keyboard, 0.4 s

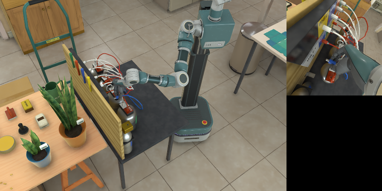R -142 1320 1088, -13 95 -30, -52 19 84, 12, tips 15 33 124, 24 59 125, 6 61 125, -10 43 56, -22 42 51. Base. Camera 2334, 1 77 64, 100 -1 0

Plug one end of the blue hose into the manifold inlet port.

> a32 f18 s20 i5 l7 x12 thumb 0 3 -1 index -1 -1 0 middle 1 -2 -2
